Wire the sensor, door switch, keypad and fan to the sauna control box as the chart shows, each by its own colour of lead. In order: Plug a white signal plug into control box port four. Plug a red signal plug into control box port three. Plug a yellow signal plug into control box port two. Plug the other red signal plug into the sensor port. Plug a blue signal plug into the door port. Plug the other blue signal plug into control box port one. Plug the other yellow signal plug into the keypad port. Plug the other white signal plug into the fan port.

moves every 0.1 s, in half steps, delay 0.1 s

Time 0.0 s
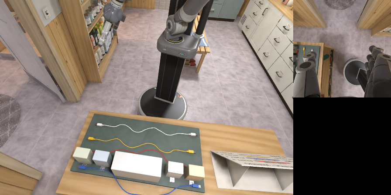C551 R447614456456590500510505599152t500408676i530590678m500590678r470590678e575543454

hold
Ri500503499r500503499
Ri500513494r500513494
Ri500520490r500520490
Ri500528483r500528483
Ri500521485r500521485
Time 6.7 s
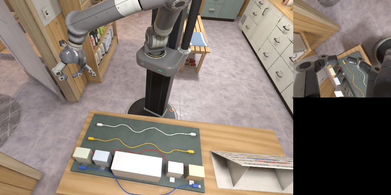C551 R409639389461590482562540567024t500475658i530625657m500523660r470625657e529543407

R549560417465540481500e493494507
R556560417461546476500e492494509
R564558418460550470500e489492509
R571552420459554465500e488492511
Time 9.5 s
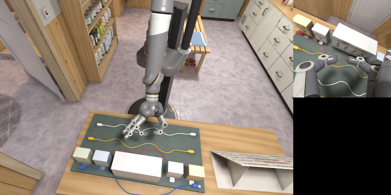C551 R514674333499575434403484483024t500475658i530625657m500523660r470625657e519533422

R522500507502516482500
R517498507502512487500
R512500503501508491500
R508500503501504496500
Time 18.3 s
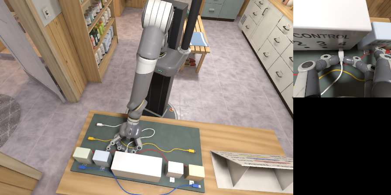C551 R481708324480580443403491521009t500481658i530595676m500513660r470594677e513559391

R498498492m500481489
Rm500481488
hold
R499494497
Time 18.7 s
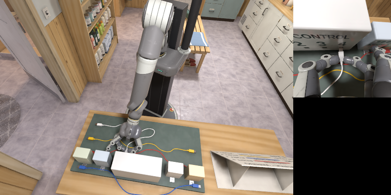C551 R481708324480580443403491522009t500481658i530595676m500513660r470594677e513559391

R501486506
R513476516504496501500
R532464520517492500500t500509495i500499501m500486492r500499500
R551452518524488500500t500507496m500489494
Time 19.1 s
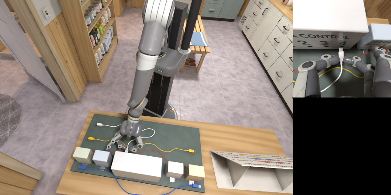C551 R483704326481581445402490519008t500481658i530595676m500513660r470594677e514556393

R564444517526482498500t500509495i500499500m500487492
R577440521525474495500t500510494m500485491r500501500
R590440525522468496500t500511494i500501499m500483490
R600448527518462495500t500512493m500482489
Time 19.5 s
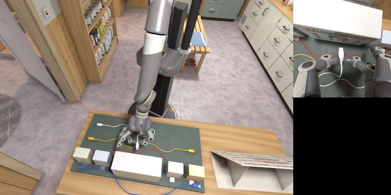C551 R499692330490590458401490502008t500481658i530593677m500513660r470594677e517545405

R608462530512456493500i500501500
R609474531506450492500
R611484532500448490500
R616494533495446489500
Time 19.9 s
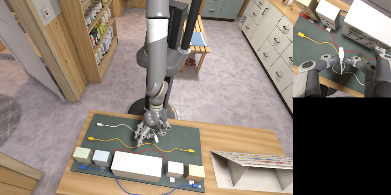C551 R522684337506593463405494468008t500481658i530595676m500513660r470594677e512537415

R617504531492442490500
R615512530491440489500
R612520531488440489500
R609532531487442491500
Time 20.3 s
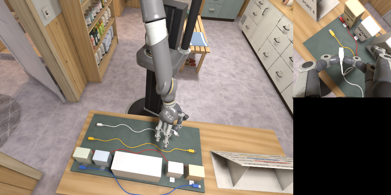C551 R548685344527590465427495431008t500481658i530595676m500513660r470594677e503539415

R608546530487442491500
R601558526488444489500
R591568523489450488500
R575572522492458487500
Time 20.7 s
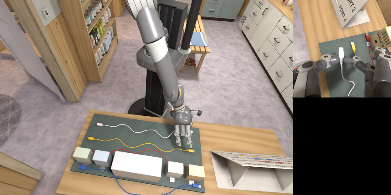C551 R571696349546585472462491408008t500481658i530595676m500513660r470594677e498551402

R555570518493466488500e470596434
R529560510497478491500e474580453
R505550506
R491540503
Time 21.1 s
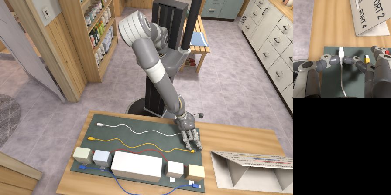C551 R581710353557580480482489402008t500481658i530595676m500513660r470596676e493570387

R486542503
R486540500
hold
R488532499
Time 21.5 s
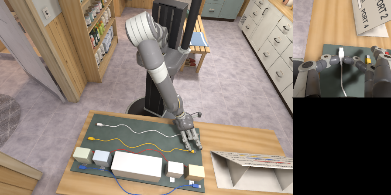C551 R580712353556579475485480403008t500481658i530595676m500513660r470598675e499570386

hold
R490530500522506496500
hold
hold
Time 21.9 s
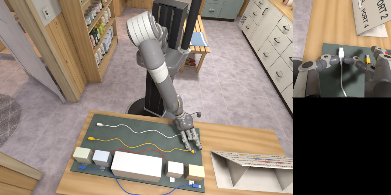C551 R580712353556579475485479403008t500481658i530595676m500513660r470597675e500569386

Rt500506497m500490495r500499501
R493530500t500499500m500499500r500500501
Rt500498500m500501500r500499500
R496528502t500497500m500503500r500498501
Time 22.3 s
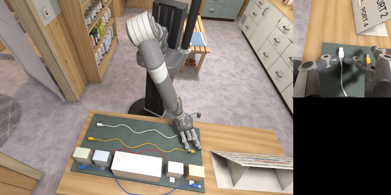C551 R579713352555579475484480403009t500481658i530595676m500513660r470605672e500570386

Rt500496500m500505500r500495503
Rt500492501i500509496m500509500r500502499
R504510505t500496500i500519490r500508495
Ri500522486r500508495
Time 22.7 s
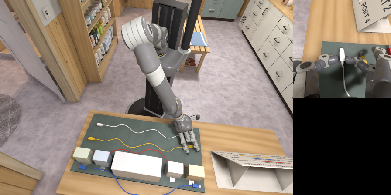C551 R579715353556580478482485403021t500475659i530600674m500520660r470607670e495573385

Rt500500499i500518487r500510493
Ri500511491r500512491
R497504501i500508494r500513489
R498504499t500501500r500513488
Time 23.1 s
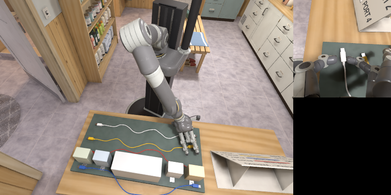C551 R579716353556580480482488402025t500475658i530621660m500523660r470621661e494575384

Rr500504496
R500504500i500501499r500499500
R498500499r500498502
R498492499t500500501r500501499
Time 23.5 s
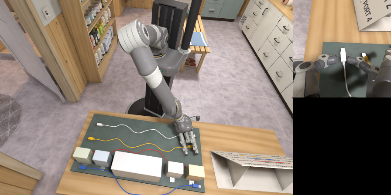C551 R579716353557580481482490402024t500475657i530624657m500523660r470623658e492576384

R496478502495500497500
R492462509490502490500r500501498
R490464515486502485500
R489484517484502484500r500503497
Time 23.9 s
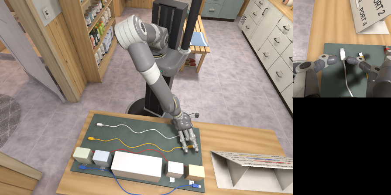C551 R578710354560576476480485403024t500475658i530625657m500523660r470622659e489573387

R492498512488502489500
Rr500505496
R501502503498500499500r500504496
Rr500502498
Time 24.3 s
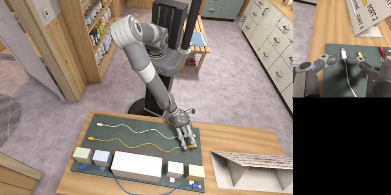C551 R577709356564571471478480404024t500475658i530625657m500523660r470624658e485574388

hold
R501502496503498502500
R503504488508494506500
R506512480514490512500
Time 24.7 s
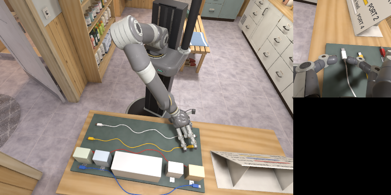C551 R577709356564572473480481404024t500475658i530625657m500523660r470625657e485574388

R508522474517488514500
R506526480514492512500
R501528491507496507500
R501520498
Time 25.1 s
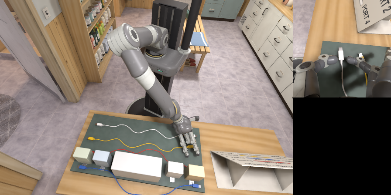C551 R578714351559579485488490401024t500475658i530625657m500523660r470625657e482580386

hold
R498504499
hold
Rt500499501
hold
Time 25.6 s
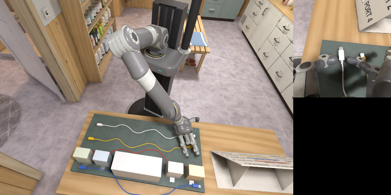C551 R578716352558580485488491401024t500476657i530625657m500523660r470625657e483582385

Rt500504501m500495500
hold
Rm500495500
Rt500504500m500495500
Rm500495500
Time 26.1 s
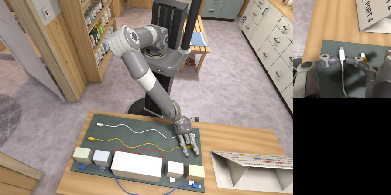C551 R578716352558580486488491401017t500478658i530625657m500518660r470625657e483582385

Rt500504500m500495500
Rt500500499m500498499
Rt500503498i500495504m500494496r500495504
Rt500506497i500493506m500490494r500493506
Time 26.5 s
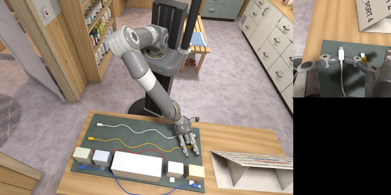C551 R578716352558580486488491401013t500478658i530625657m500515660r470625657e483582385

Rt500508497i500493506m500489494r500493506
Rt500508497i500492506r500492506
Rt500508497i500492506r500492506
Ri500492506m500489495r500492506
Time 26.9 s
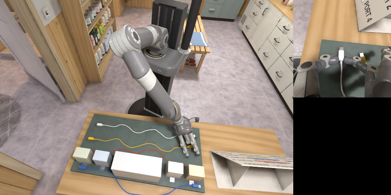C551 R578716351558580484488489401011t500479657i530615665m500513659r470621660e484582385

Ri500492505r500492506
Ri500492505
R501496503t500511495i500492505m500484491
R502482504i500492504m500483490r500492506
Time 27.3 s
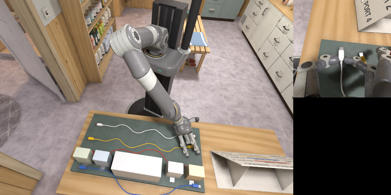C551 R578716351558580484488489401010t500480657i530606671m500513659r470620661e484581385

R499454504501502498500t500512494m500482490r500492506
R492424502501504498500t500510495i500496502m500484491r500492505
R470408501501514498500t500507497i500495502m500489495r500492505
R438412501501530498500m500488494r500492505
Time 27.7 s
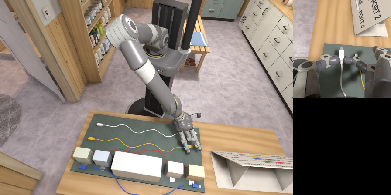C551 R577704351558580483485490402010t500480657i530598675m500514659r470609668e481575390

R412422501501544498500t500509495m500485492r500492505
R396436497501554498500t500511495m500483491r500492504
R382452492501560498500t500512494m500481489r500492504e524412585
R375468487501562498500e533428569
